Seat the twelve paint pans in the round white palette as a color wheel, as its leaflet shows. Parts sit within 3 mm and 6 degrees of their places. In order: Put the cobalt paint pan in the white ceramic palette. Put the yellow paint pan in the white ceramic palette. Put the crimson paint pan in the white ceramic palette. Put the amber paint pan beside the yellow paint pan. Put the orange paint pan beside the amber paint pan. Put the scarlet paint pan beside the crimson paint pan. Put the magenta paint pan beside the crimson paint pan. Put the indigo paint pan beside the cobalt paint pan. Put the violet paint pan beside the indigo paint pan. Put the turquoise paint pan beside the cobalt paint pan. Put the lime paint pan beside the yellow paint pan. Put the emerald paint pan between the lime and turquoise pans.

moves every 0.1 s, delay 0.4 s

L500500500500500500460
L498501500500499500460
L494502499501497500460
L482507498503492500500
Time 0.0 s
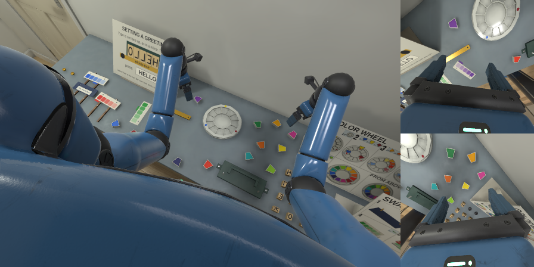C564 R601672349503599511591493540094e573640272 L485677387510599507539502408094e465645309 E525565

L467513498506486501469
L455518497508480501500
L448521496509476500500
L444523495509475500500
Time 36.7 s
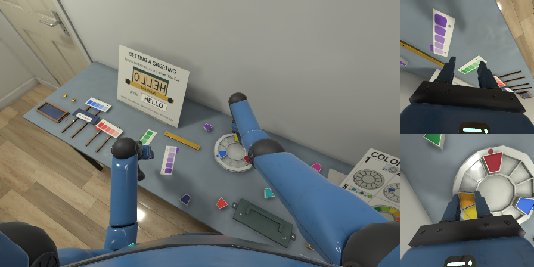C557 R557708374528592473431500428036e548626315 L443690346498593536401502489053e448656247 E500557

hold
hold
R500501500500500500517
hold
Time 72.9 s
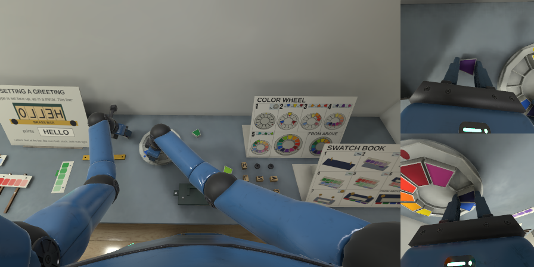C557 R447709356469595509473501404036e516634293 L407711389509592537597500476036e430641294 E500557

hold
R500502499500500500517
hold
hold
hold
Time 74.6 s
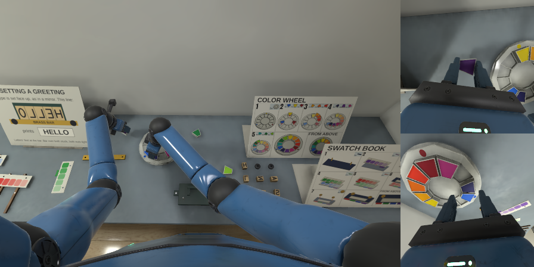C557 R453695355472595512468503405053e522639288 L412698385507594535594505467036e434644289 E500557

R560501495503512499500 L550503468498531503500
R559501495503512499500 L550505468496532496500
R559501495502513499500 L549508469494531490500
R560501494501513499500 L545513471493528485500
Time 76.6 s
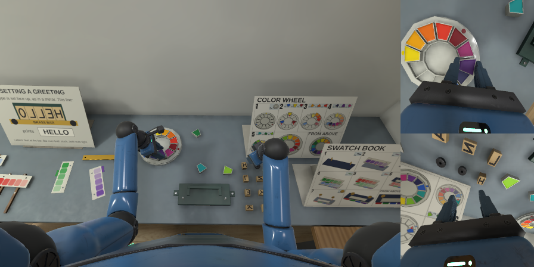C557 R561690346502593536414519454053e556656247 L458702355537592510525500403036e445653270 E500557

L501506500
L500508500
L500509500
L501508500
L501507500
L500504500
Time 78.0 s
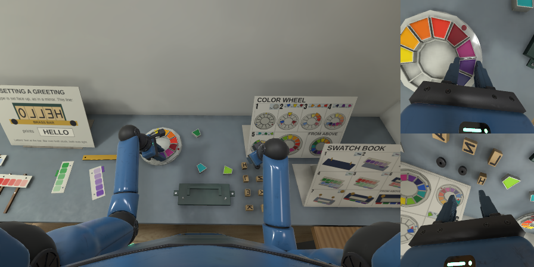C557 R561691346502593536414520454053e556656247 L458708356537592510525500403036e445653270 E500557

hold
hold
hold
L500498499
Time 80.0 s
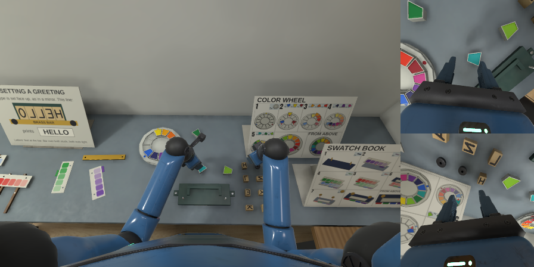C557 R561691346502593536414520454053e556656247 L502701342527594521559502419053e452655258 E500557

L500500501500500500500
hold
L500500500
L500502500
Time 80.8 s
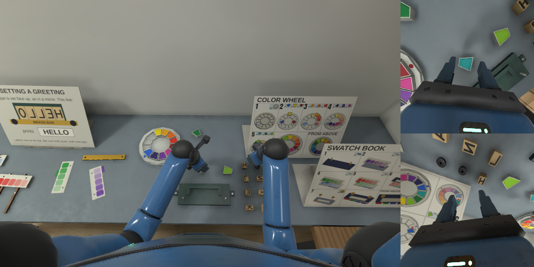C557 R560691346502593536414519454053e555656247 L503702342528594520560500420053e452655258 E500557

L500512500501500500473
L500508499
L500504500500500500500
hold
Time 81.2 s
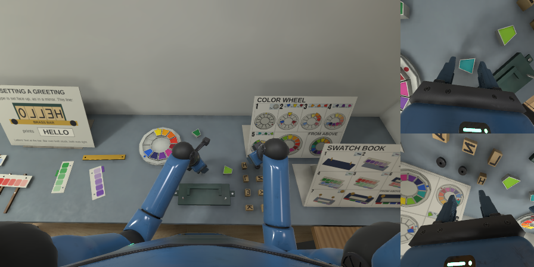C557 R561691346502593536414520454053e556656247 L503708342528594520559500419053e453655258 E500557

L500500500
hold
hold
hold
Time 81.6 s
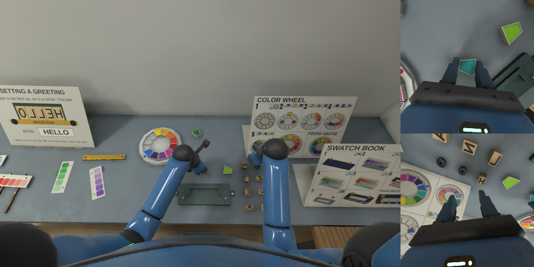C557 R561691346502593536414520454053e556656247 L503711342528594520559500419036e453655258 E500557

hold
L500496500
L500490500
L498478501500501501500
L495469502501504502500
L485471506503511505500
L474479510504519510500
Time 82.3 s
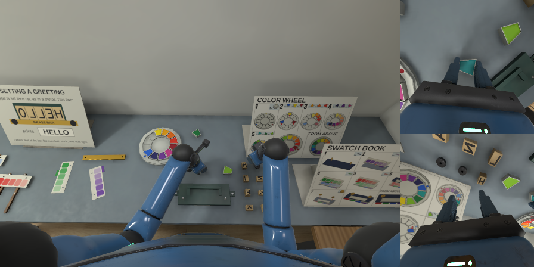C557 R561691346502593536414520454053e556656247 L503709342528594520559500419036e453655258 E500557

L464489515507527514500
L457497519510533516500
L454500520509535514500
L454500520506536512500
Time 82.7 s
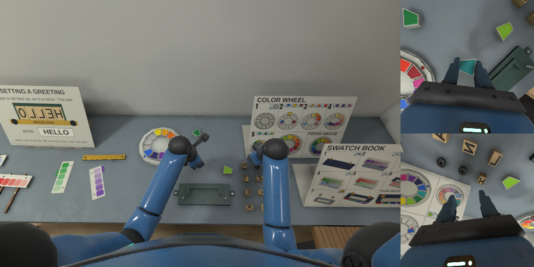C557 R560691346502593536414520454053e555656247 L495696346522595520539510408036e453655260 E500557

L455500518502538510500
L455501517497538508500
L455501517495538508500
L455500517495539509500
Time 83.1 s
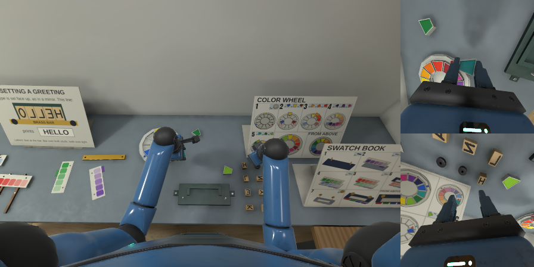C557 R561691346502593536414519454053e556656247 L477696353515596522490524403036e451654264 E500557

L454502516493539508500
L456504514490537506500
L465507510487530502500
L475509506483523499500
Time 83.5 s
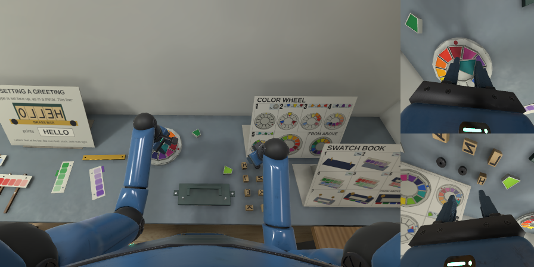C557 R561691346502593536414519454053e556656247 L455697362512599506430512430036e448651277 E500557

L480509504482519497500
L485506503486514497500
L491504501491509497500
L495502500495504499500
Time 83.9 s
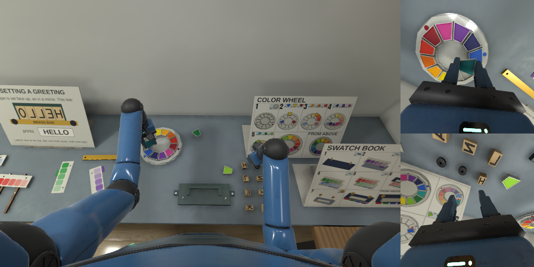C557 R561690346502593536414520454053e556656247 L440701366508597479407500464036e444642296 E500557

L498500499
L500500499500500500500
hold
hold
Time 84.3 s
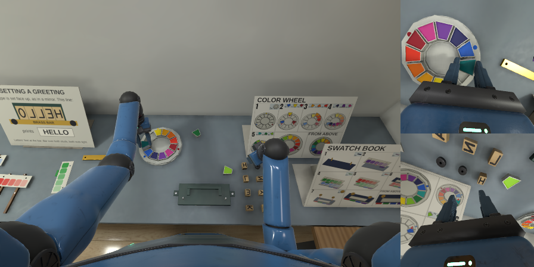C557 R561691346502593536414520454053e556656247 L436702366508594466403500475036e441633308 E500557

L500502500
L501505500
L501507499
L501509499
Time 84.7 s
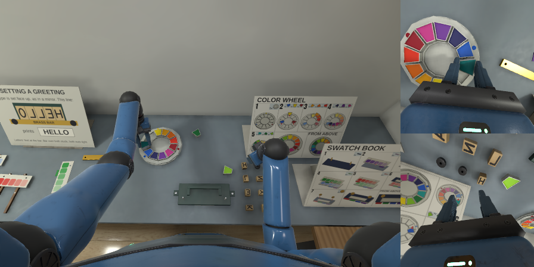C557 R561691346502593536414520454053e556656247 L436703366509594466403500475036e441633308 E500557

L500509499
L500506499
L500504500
L500504501
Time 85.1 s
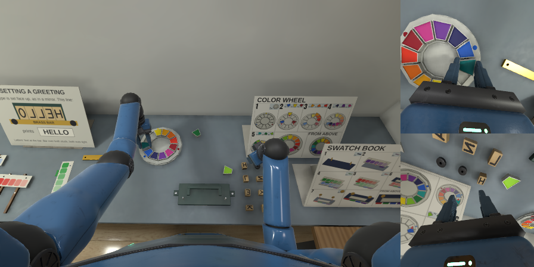C557 R561691346502593536414520454053e556656247 L437706366509594466403500475036e441632309 E500557

L500503500
L500501500
hold
hold
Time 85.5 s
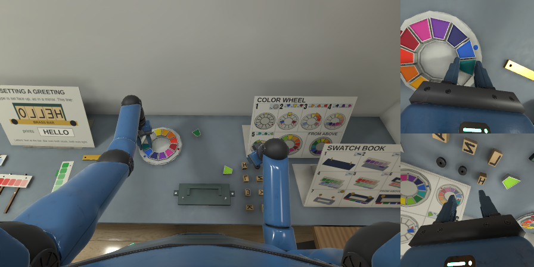C557 R561691346502593536414520454053e556656247 L437708366509594466403500475036e441631310 E500557

L500501500500500500517
hold
hold
hold
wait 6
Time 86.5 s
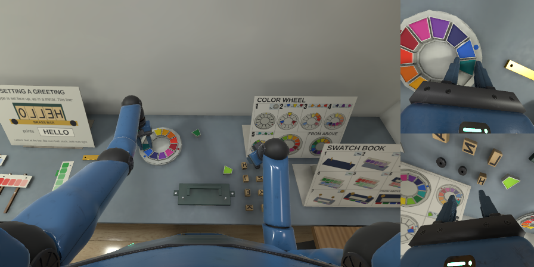C557 R561691346502593536414520454053e556656247 L437708366509594466403500475036e440631310 E500557

R502499500500501500500 L500498499
R506499500500502500500 L500494499
R515500500500504500500 L501487500501500500500
R531500500500509500500 L503476499502500500500
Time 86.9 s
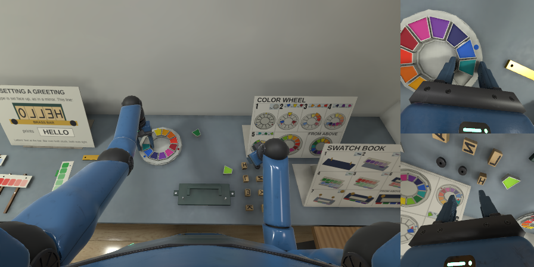C557 R561691346502593536414519454053e556656247 L437709366509594466403500475053e441631310 E500557

R542500500500512500500 L508474498506501500500
R542500499500512500500 L518482497513502501500
R538500499500511499500 L527490495519503502500
R529500499500508499500 L539495493524505501500
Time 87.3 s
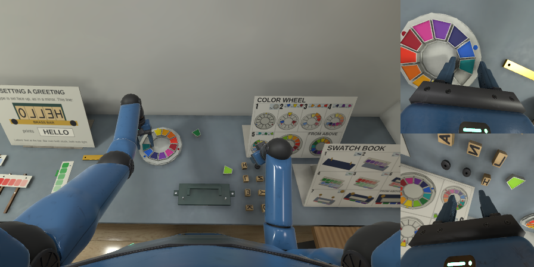C557 R571690346505593536409519463053e556656248 L438701366509595469403501475053e441634306 E500557

R517499500501505499500 L550498490528506501500
R507499500 L557499487527507500500
R502500499 L559499485522508499500
L559499484515508498500
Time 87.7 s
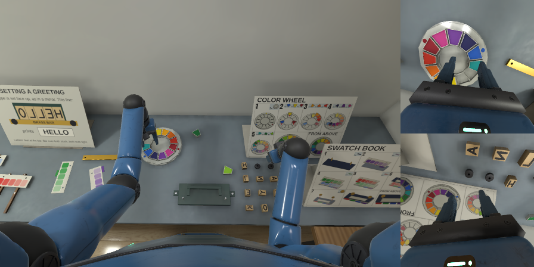C557 R584691346510593535405519475053e556656251 L449697364506600494402505481053e447646288 E500557

L559500483509508497500
L560501482504508497500
L560501481500509497500
L560500480498509498500
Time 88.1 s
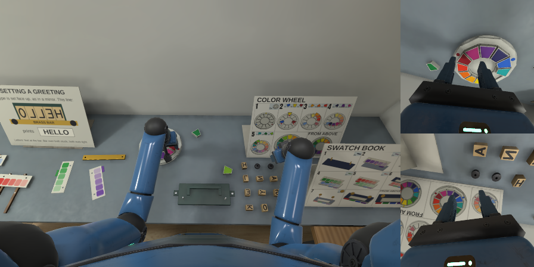C557 R586691346511593535405520477053e557656251 L477696357508596527401510496053e452654266 E500557

L559500480498509500500
L559502480499508502500
L558504480501507503500
L552508483504507505500
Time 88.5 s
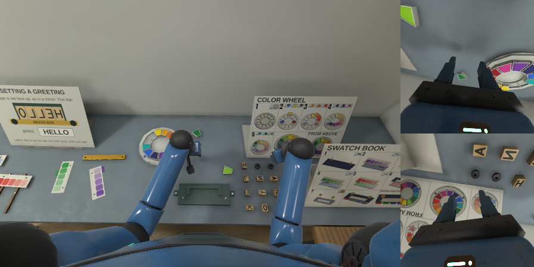C557 R586691346511593535405520477053e557656251 L500696350513595527401512507053e456654264 E500557

L545512486507506506500
L531510490506504504500
L516506494504502502500
L506503498
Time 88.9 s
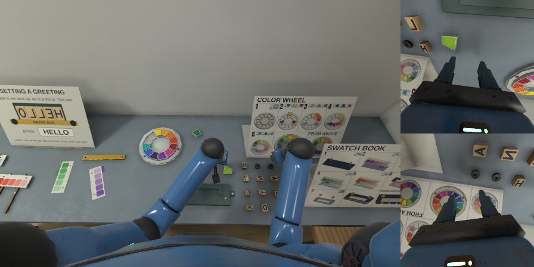C557 R586691346511593535405520477053e556656251 L524699342511596528402506518053e465652267 E500557

hold
hold
hold
L500502500
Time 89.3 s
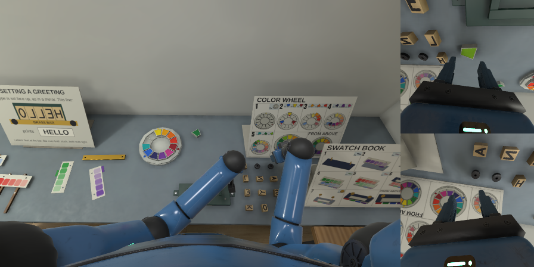C557 R586691346511593535405520477053e556656251 L533702339507594534402500522053e469651267 E500557

L500504500
L499509500
L499514500
L499516499
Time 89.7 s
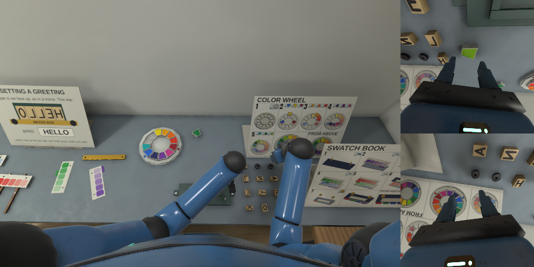C557 R586691346511593535405520477053e556656251 L533703339508594534402500522053e469651266 E500557

L500514500500500500473
L500510500
L500505500
L500503499
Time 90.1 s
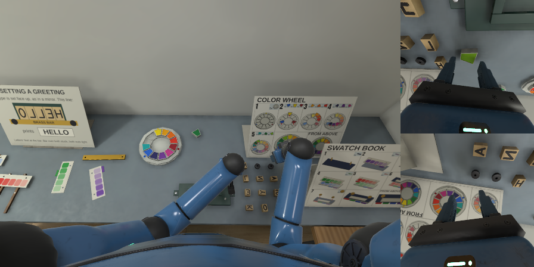C557 R586691346511593535405520477053e557656251 L533709339507594533402500522053e469651266 E500557

hold
hold
L500499500
hold
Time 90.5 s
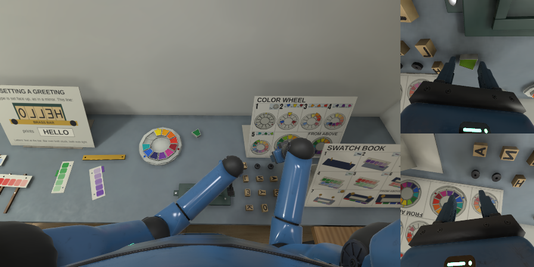C557 R586691346511593535405520477053e556656251 L533711339507594533402500522040e469651266 E500557

hold
L500495500
L499489500
L498479501
L494470503500501499500
L483472508499504498500
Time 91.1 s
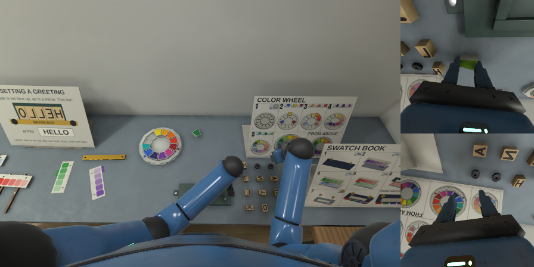C557 R586691346511593535405520477053e556656251 L533710339507594534402500522036e469651266 E500557

L471479514498506498500
L458489521498508498500
L449496526499509499500
L446500527501509501500
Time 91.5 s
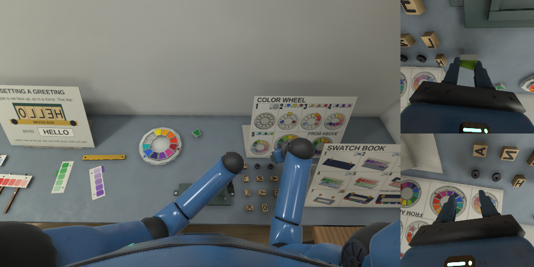C557 R586691346511593535405520477053e556656251 L531700340509594533403501523036e466652266 E500557

L445500527503509504500
L445500527503509506500
L445500527503508507500
L444500528503508507500
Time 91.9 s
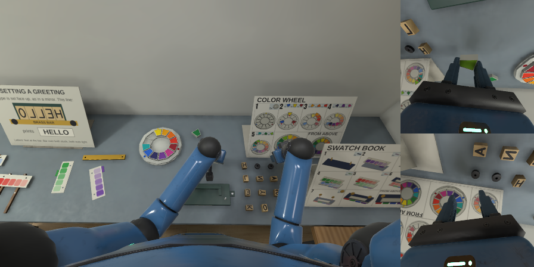C557 R586691346511593535405520477053e557656251 L509696351516594530407504537036e459653266 E500557

L444500528502508507500
L445500527501509506500
L445500527500509504500
L446502527499509501500
